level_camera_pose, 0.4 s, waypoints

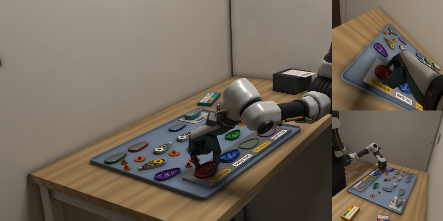R 63 508 1067, 0 100 0, -78 0 63, 21, tips 15 22 124, 15 72 126, 6 44 64, -10 42 57, -22 41 52. Base. Camera 546, -2 31 95, 100 8 0
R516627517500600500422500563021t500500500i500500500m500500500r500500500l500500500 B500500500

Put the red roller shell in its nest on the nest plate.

R515628517500600500422500563006t501508498i501491498r501499501
